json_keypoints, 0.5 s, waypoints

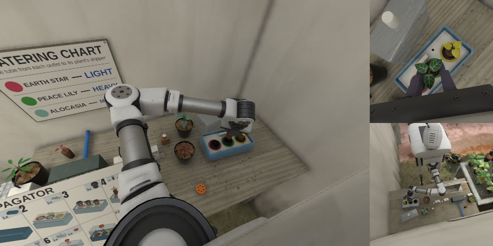R 552 -381 953, 33 -27 -90, -64 -77 0, 33. Base. Camera 244 -29 1465, 62 -24 -74, -36 -93 0
{"arm": {"points": [512.3, -348.1, 1061.2, 568.3, -360.7, 952.5, 534.7, -401.3, 952.7]}, "base": [0.0, 0.0, 0.000]}

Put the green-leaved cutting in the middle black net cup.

{"arm": {"points": [509.4, -348.0, 1024.7, 564.0, -362.3, 916.1, 533.1, -399.6, 916.2]}}
